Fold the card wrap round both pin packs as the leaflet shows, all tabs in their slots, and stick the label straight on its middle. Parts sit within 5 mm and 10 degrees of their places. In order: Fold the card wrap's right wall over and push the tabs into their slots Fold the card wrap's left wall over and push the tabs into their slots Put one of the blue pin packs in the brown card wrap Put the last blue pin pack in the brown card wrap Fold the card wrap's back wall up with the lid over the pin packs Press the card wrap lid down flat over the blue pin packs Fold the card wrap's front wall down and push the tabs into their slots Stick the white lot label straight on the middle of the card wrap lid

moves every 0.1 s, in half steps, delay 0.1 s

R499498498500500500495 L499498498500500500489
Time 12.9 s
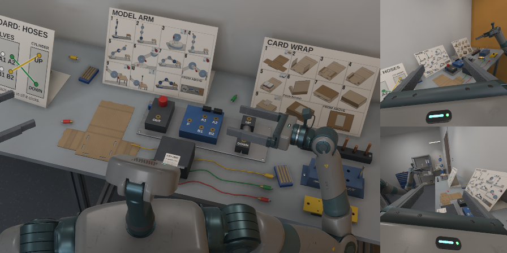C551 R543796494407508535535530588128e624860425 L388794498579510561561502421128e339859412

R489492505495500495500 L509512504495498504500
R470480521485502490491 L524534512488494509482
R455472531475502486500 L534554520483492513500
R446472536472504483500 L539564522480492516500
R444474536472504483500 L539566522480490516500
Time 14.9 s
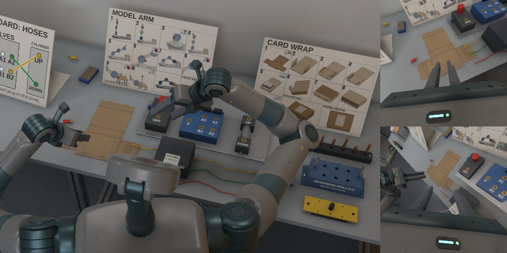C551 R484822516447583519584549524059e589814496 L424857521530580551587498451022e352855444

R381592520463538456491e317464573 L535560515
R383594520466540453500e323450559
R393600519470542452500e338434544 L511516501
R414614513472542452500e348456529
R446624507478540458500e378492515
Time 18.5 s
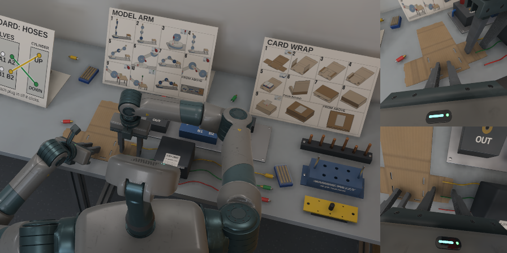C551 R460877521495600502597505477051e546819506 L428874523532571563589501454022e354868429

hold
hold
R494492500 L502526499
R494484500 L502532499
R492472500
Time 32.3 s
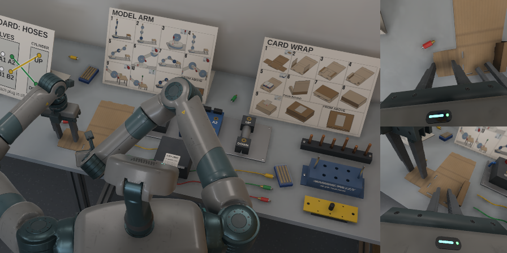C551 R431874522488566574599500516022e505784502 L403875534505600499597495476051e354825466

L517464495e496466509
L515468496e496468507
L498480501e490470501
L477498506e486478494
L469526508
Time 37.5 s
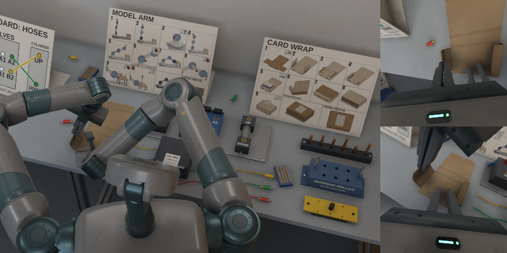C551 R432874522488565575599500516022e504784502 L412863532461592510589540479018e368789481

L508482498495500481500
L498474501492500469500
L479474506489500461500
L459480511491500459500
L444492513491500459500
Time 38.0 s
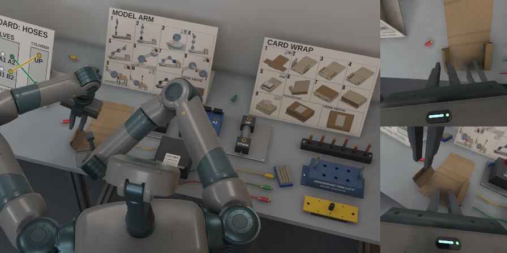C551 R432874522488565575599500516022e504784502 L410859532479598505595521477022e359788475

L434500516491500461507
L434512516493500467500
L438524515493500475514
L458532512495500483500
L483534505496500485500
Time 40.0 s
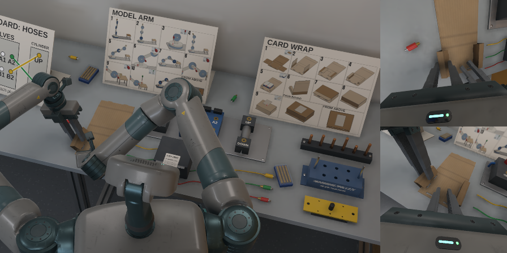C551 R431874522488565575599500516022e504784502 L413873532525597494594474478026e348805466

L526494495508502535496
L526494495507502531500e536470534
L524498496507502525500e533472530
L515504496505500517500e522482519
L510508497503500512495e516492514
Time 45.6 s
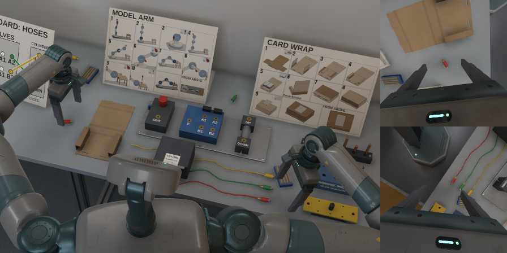C551 R590853464480598497478499598112e647811398 L403862553500600500465500406112e363794478

R510502491
hold
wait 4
R498498499 L497498497
R496498499 L495498497
hold
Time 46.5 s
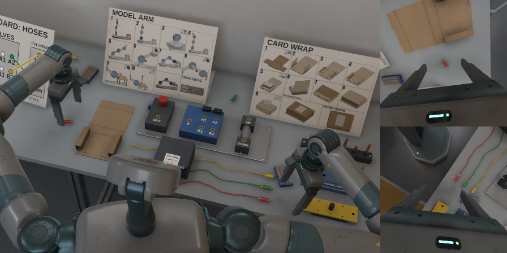C551 R592853463481598496479500598112e647811397 L403862553500600500465500406112e363794478

hold
hold
hold
B503500499
B513500498
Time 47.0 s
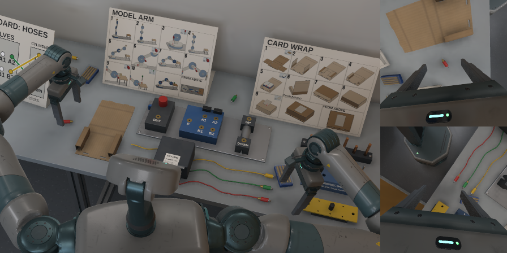C551 R591853463481598496479500598112e647811397 L403862553500600500465500406112e363794478

B526500495
B538501493
B547501491
B552501490
B551500490
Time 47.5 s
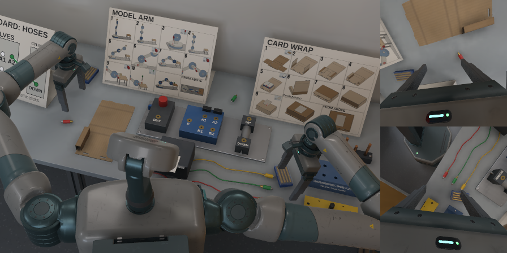C551 R591854482481598496481500598112e645811414 L405863577500600500462500407112e363794503

B547500491
B539500493
B528501495
B515501497
hold
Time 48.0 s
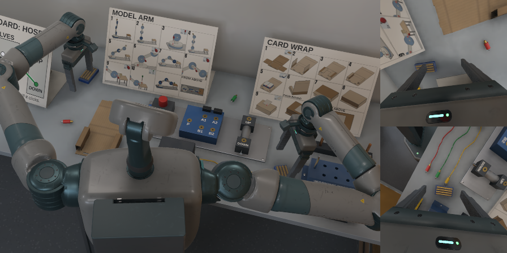C551 R591854497481598496484500599112e644811427 L408863597500600499460499408112e363794523

hold
R499498496
hold
hold
hold
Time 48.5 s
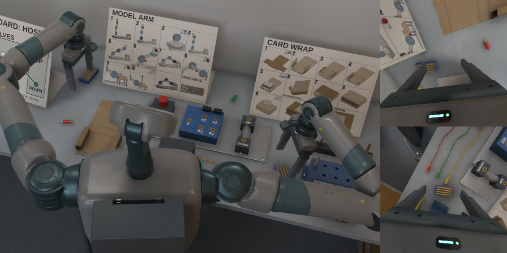C551 R591854497481598497484500599112e644811428 L408862596500600500460500408112e364794523

hold
R499500496 L499498498
R504510499 L501500510
R509524504 L502502524500502500500
R516538506 L507504540
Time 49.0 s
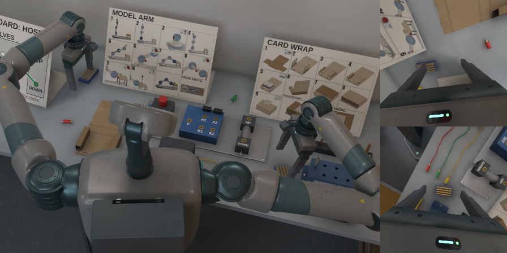C551 R592855497481598497484500599112e644811427 L408862598500600500460500408112e365794524

R518550505 L510506553500504500500
R516560506 L511508561502504499500
R512566505e497512490 L510510566502504499500
R504566501e497510490 L509518562502504499500
R498560499 L508530552
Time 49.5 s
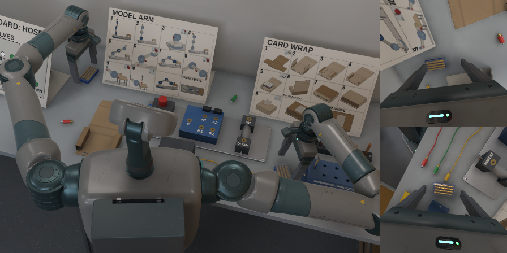C551 R595867499481598496484500599112e643813424 L410864610501600499458500409112e379795531

R493548498 L505542534
R491536496 L503548518
R493522496 L500544506
R495510497 L498536501
L498522499
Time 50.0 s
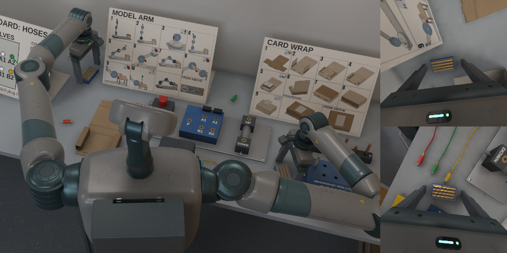C551 R594874498481598497484500599112e643813424 L411873614500600500457500410112e386800533

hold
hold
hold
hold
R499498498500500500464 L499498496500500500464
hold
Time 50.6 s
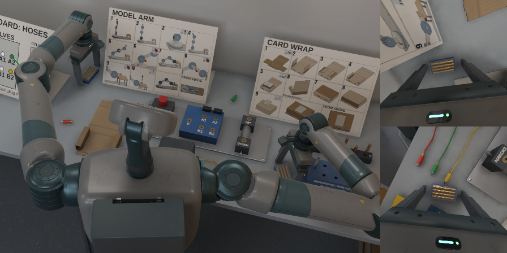C551 R594875498481598497484500599107e643813424 L411874614500600500457500410110e385801533

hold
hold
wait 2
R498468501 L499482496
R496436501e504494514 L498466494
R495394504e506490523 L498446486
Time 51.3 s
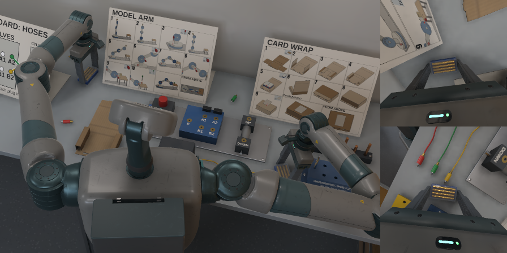C551 R594871499481598497484500599084e643812424 L411873614500600500457500410084e385800533

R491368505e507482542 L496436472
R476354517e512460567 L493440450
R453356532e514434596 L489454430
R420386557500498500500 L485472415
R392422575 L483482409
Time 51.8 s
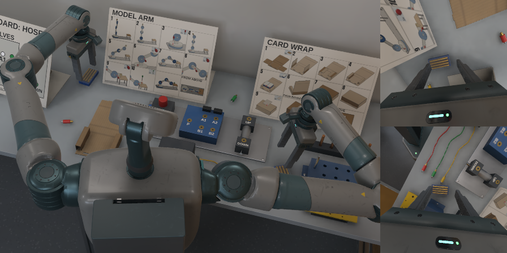C551 R588845503481598498484499599076e645804437 L410863605500600501457501410076e372794528

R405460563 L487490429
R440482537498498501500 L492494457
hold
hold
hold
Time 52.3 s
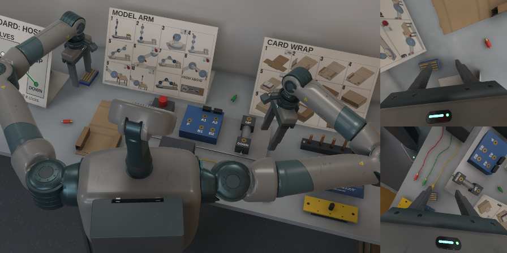C551 R577841512482598496483500598076e644793452 L409862596500600500457500410076e364794523

hold
R510508491500500500512 L500500508500500500512
R524518483500498500531 L503502518500500500531
R542532472 L507502531
R554542464500496500505 L509504541500500500505
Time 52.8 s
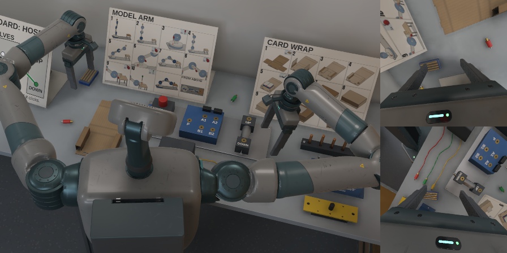C551 R580843510481598496482500598107e645796448 L409862599500600500457500410107e366794525

R562550460 L509504547
R567554457500496500500 L510506551
R566558455502496499500 L508512552
R563564456502496499500e490554420 L509518549502498501500
R546574464e490544434 L506530536
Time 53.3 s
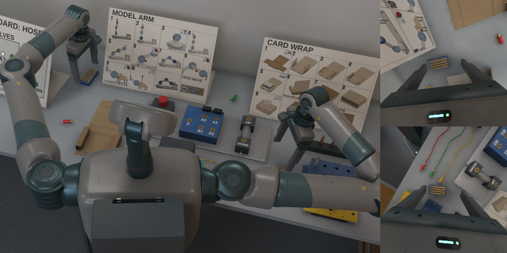C551 R593854502481598496479500598112e645807431 L411864609500600499457499410112e378795530

R526584474e490532457 L504542522
R505586482e493518475 L500546508
R492580488e496508486 L499546502
R490566492e498504494 L498538499
R490550494 L498530499
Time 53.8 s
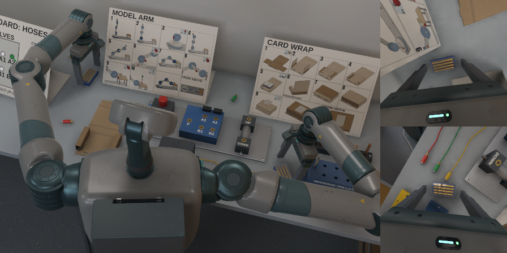C551 R595871499481598496478500598112e643811424 L412873612500600500458500409112e382800532

R493530496
R495514497
hold
hold
hold
R498498499500500500461 L499500498499500498461
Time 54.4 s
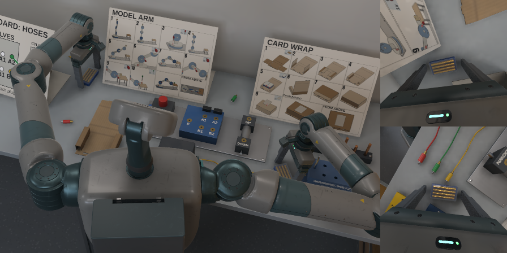C551 R594875498481598496479500598112e643812424 L412875612500600500458500409112e382801532

hold
hold
hold
hold
hold
R498468501 L499484496
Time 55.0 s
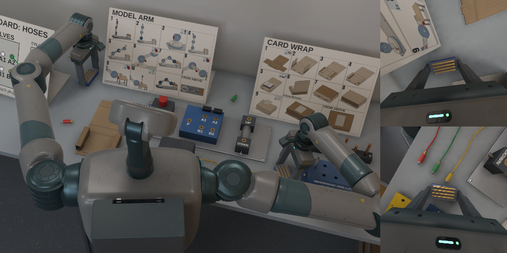C551 R594875498481598496479500598084e643812424 L412875612500600500458500409085e382801532

R496436501 L498466494
R495394504e504488528 L498446484
R491366507e506480544 L496436472
R476352517e510462568 L493440452
R455354531e511436599 L490452434
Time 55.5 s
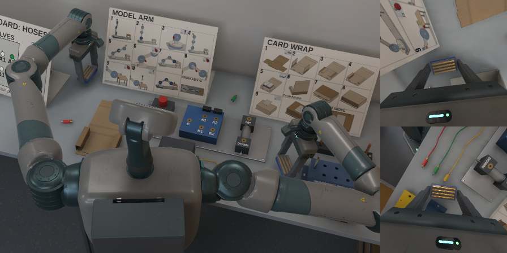C551 R593856500481598497479499598084e644809429 L412866608500600500458500409085e377797530

R420386555 L486468419
R390422576 L484478413
R369458590500498500500 L483486409
R360478594e468384671 L483488407
R353490590501498502500 L484490405
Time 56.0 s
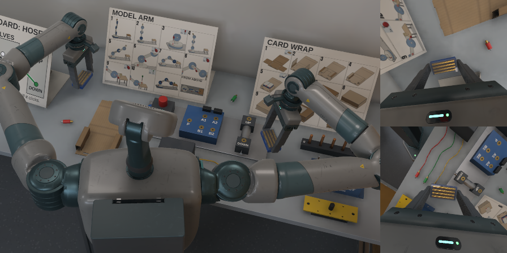C551 R573841515482598495478501598084e643790458 L409862592500600501458501409085e361794521

R347494584 L484490405
R340496573502498501500 L484490405
R335498564e408418664 L483492407498496501500
R331498557502498501500e395426660 L481492408498484501500
R331498549e384432650 L478494406498470499500
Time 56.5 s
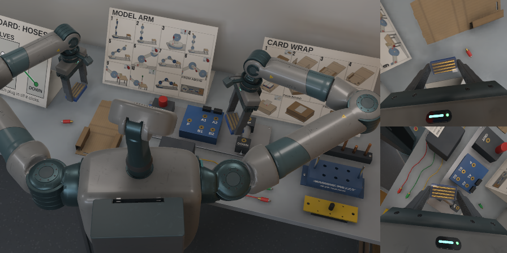C551 R542840530483598495477501597084e628771491 L406861574500600501460501408085e348794512

R328498547e370444646 L478494406498458499500
R328498545501498504500e361454636 L477496407498452499500
R328500545e356462625 L477498409500452500500
R330500545e348466612 L477498409500452500500
R330500545502498501500 L475498409500452500500
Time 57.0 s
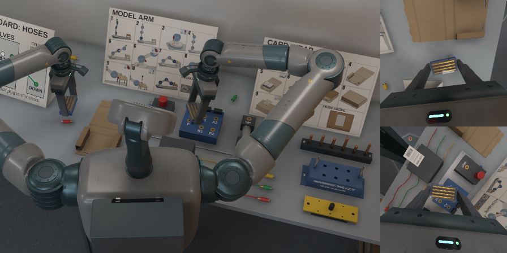C551 R509840539482598494476501597084e601761518 L401860557500600501489501401085e337793501

R330498545502498501500 L476498411498452499500
R330498545 L477498417498454499500
R330498547e337498570 L481500424498458499500e466498453
R330500547503498503500e336504560 L485498438498466501500
R334506546e335512549 L489498451500474500500
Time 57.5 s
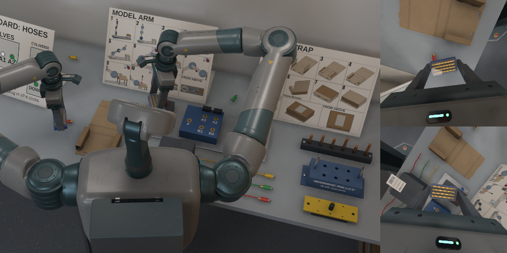C551 R475840548483598494475501597084e569758534 L397861541500600500520500402085e329793490

R340526546e340528544 L493498469
R352550543502498501500e347546538 L497498482500492500500
R379578535e372560531
R408594529e401570525
R437592521e428562518
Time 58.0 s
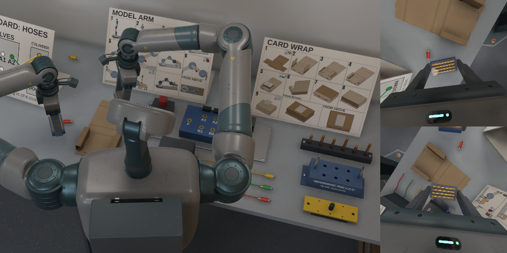C551 R447851556483598494473501596084e540766541 L395861537500600500527500404085e327793487

R459576516
R478550510
hold
hold
hold
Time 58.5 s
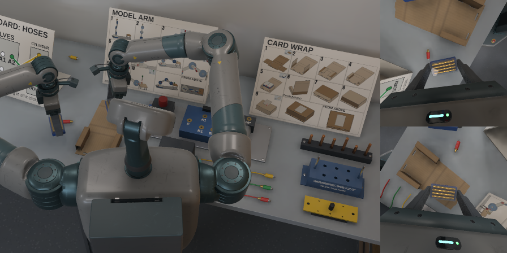C551 R441861558482598495473500596084e534772543 L396861537500600500527500404085e327793487

hold
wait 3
R506498498 L506496498
hold
hold
hold
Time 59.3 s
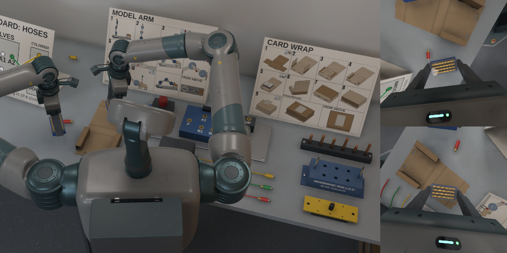C551 R442861558482598495473500596084e534772543 L396861537500600500527500404085e327793488

hold
hold
B497504496
B492512488
B487522478
B481530470
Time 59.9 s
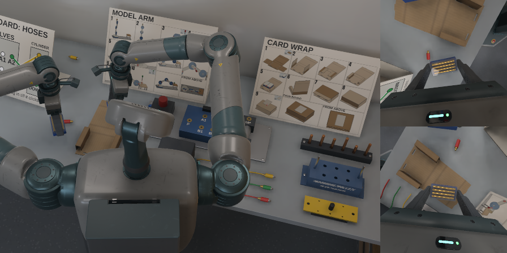C551 R443861556482598495477500597084e534772537 L396861537500600500523500403085e325793489

B476538463
B472545456
B470551450
B468555446
B467557444
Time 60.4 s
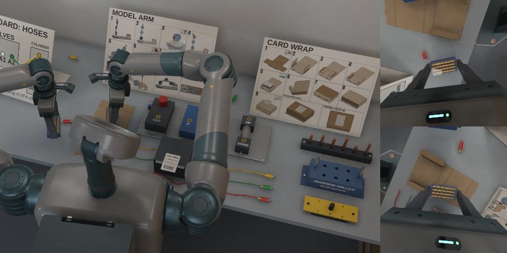C551 R442861545481598499493500600084e529772511 L393861534500600500506500400085e315793499

B466558444
B466557444
B468554446
B471550451
B473545457
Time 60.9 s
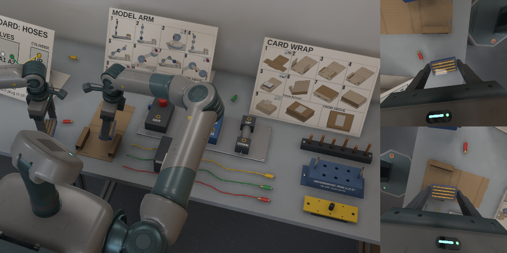C551 R438861532482598503514500599084e517772481 L388861531500600500486500401085e306793513

B477538463
B482529470
B487520479
B492511488
hold
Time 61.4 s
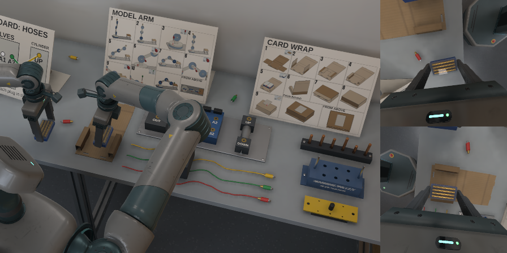C551 R436861526482598504524500597084e510772468 L386861530500600500476500403085e302793521

hold
hold
R499496496
hold
hold
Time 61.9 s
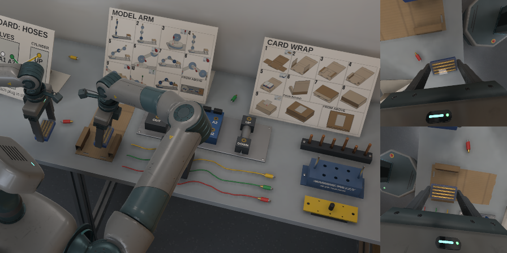C551 R436861526482598504524500597084e510772468 L386861530500600500476500403085e302793520

hold
hold
R502506499
R502518501
R503532503
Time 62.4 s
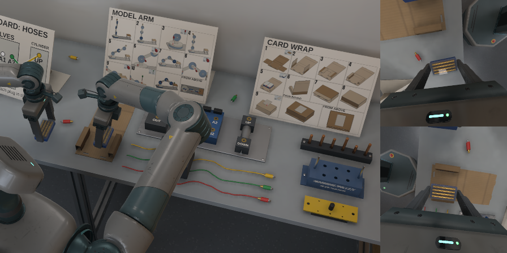C551 R436862526482598504524500597084e510773468 L386861530500600500476500403085e302793520

R503540503
R502544501
R502542499
R501536498
R501528498
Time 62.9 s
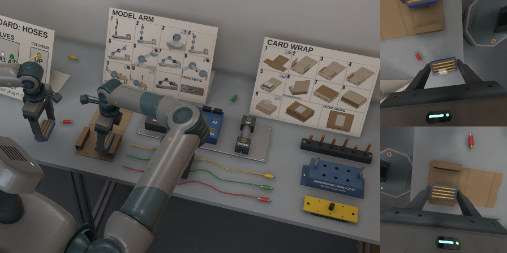C551 R437871527482598504524500597084e509778469 L386861530500600500476500403085e302793520

R501520498
R501514498
R501508498
R501504498501502502516
hold
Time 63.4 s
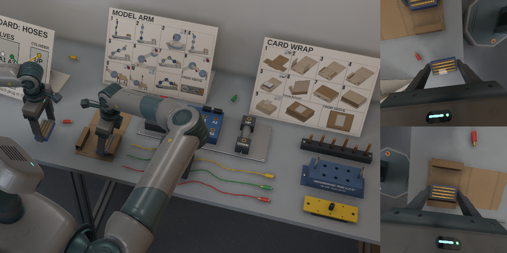C551 R437874527482598504524500597092e509781470 L386861530500600500476500403085e302793520

hold
R499500496500500500500
hold
hold
R501498498
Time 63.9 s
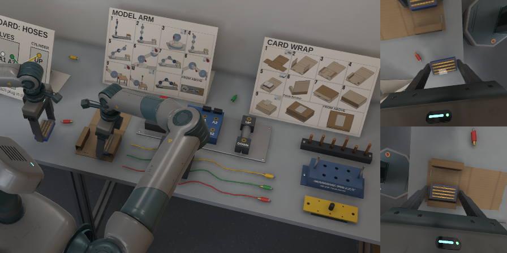C551 R437874527481598504524500597100e509781469 L386861530500600500476500403085e302793520

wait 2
R503486497
R505474496
R507462496
R509454495
R513442494
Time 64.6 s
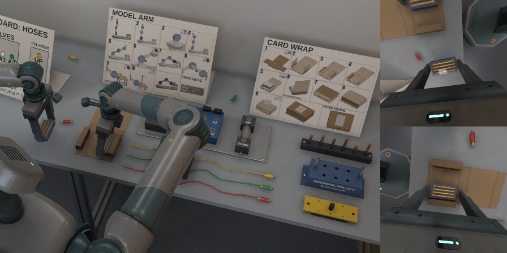C551 R437871527481598505524500597100e510778468 L386861530500600500476500403085e302793520

R519434493500502500500 L503496497
R532430489501518498500e522448475 L518498497
R548432485505538496508e530432465 L538500496500502500500
R561440481509568495500 L563502495
R573446480511594495500 L584504496500504500500
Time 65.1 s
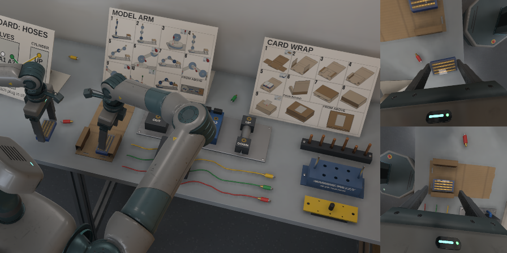C551 R443859525483598508536498593108e515767463 L390861530500600500476500403085e306793523

R577452479516610498500 L596504496
R577456479519616501500 L600504495502504499500
R571464472522612506500 L600504495502504499500
R567472465524608510500e515428450 L596504494502506499500
R559482457527602513500 L594504495
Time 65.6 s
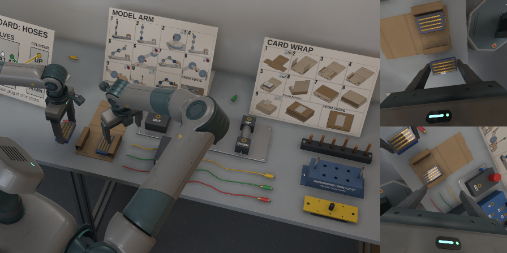C551 R458850521497596528589490545108e520749452 L408862530500600500473500404085e325794530

R551492453527596515500 L588504495500504500500
R539500454525584516500 L579504495
R530504459523570516500 L565502497e570500512
R521502469518550512500 L547500497502502499500e550496507
R511500480510530508500
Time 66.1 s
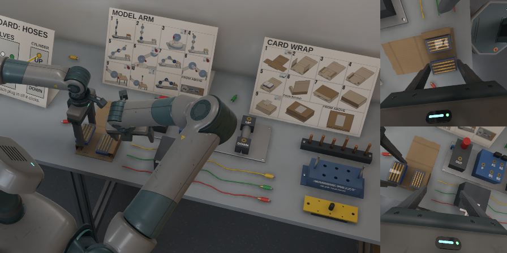C551 R467849513509590542599497486108e523744446 L424864529499600500471499404085e340794533

R506500490505514503500 L514498496
hold
L501498498
hold
hold
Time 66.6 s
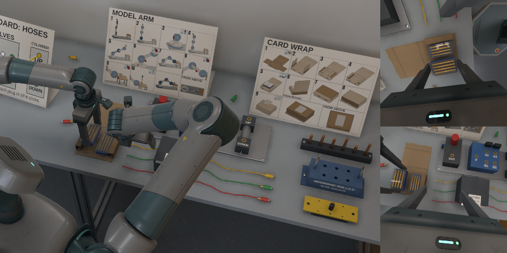C551 R468850512511589544597500476108e523745446 L427864529500600500470500404085e342794533

L501508498
L503520497
L503536497
R499498498 L503542497
L501540498
L499534498
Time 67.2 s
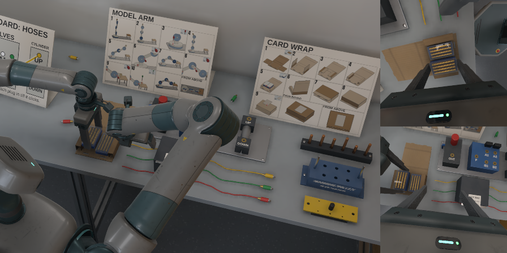C551 R468850512511589544597500477108e523745446 L427869529500600500470500404085e343798533

L499524498
L499516498
L499508498
L499504498500500500515
hold
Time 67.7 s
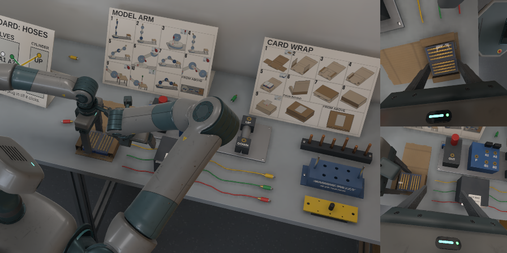C551 R468850512511589544597500477108e523744446 L427874529500600500470500404090e343800533

hold
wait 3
L501488498
R498498499 L501472498
R483502505504500499500e483504515 L501448498
R462508513510500497500e465508532 L502430501
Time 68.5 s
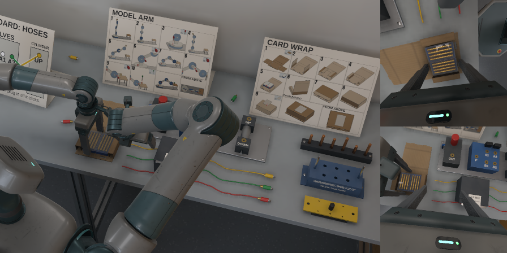C551 R468850512511589544597500477108e523744447 L427872529500600500470500404100e343799533

R438514525514500496500e446518552 L510422530499498498500
R422518532517500495500e431524565 L522428565499498496471
R407520540522500496500e416532573 L539452603497498490500
R400522544524500496500e407538575 L550478627496496486461
R396524543526500495500e400544575 L554494645496494485500
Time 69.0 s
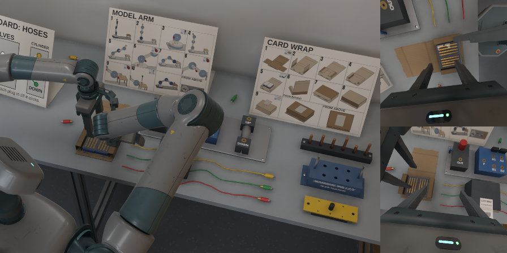C551 R454853518513584553597500476108e509749459 L431860540503600499471500404057e345794533

R398524543526500495500e399550571 L558502652497494482473
R405528539524500496500e402554564 L559504656497494482500
R418530533522498496500e411552553 L558510652499494482484
R438534523518498497500 L552524635499494482500
R460532513514498498500 L541540611500496485500
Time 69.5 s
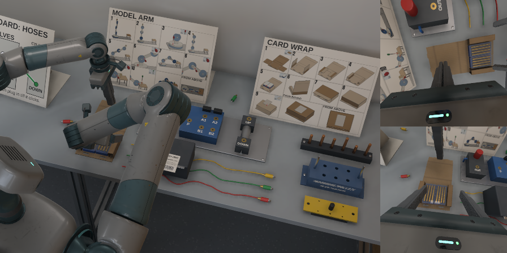C551 R436859526516574565597500476108e490758471 L443860570514599495475498403000e359797534

R479524506 L527556577
R490512501506500498500 L515558548503498495500
L508544523
hold
R499498496500500500500
